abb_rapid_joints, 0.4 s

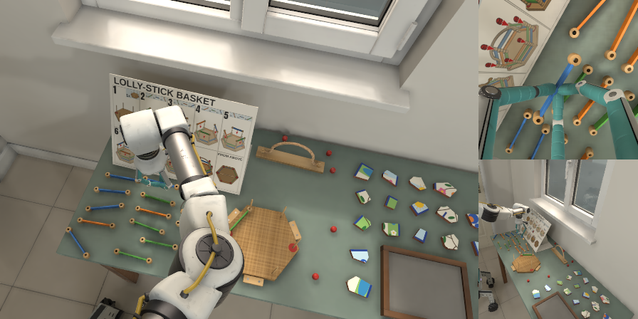R joints 63 14 -82 57 -113 77 33, 596 -8 64, 1 0 -100, -99 -17 -1, 0, tips 0 -9 197, 4 2 199, -3 1 199. Torso joints 457. Base. Camera 287 -320 972, 46 12 -88, 36 -93 6
MoveAbsJ [63.4,14.4,-81.6,56.6,-113.4,76.7,33.5], vmax, fine, tool0;
g_MoveTo 0.0;
Set_thumb [0.0,-9.3,197.3];
Set_index [3.9,1.6,198.8];
Set_middle [-3.0,1.4,198.6];
Set_torso [456.8];
Set_base [0.0,0.0,0.0];

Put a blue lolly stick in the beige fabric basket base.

MoveAbsJ [66.0,30.0,-80.7,79.4,-110.0,83.4,39.3], vmax, fine, tool0;
g_MoveTo 52.8;
Set_thumb [0.0,18.7,184.9];
Set_index [-36.3,-20.7,173.3];
Set_middle [33.6,-19.4,174.5];
Set_base [0.0,0.2,0.0];
